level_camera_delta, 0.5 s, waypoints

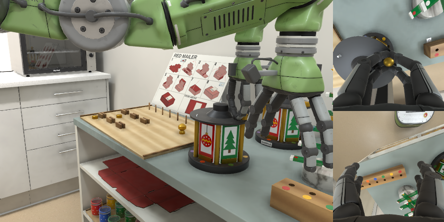R 202 177 467, 0 100 0, -34 0 94, 126, tips 18 -74 147, 18 74 147, -18 74 147, -18 -74 147. L 203 199 742, 0 100 0, 32 0 -95, 0, tips 18 7 146, 18 -5 147, -18 -5 146, -18 6 147. Base. Camera 353, 0 25 97, 100 -1 0

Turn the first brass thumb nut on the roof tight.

R500500500500500500500 L499500500500593500501t500476487i500533478m500533479r500467478 B500500500
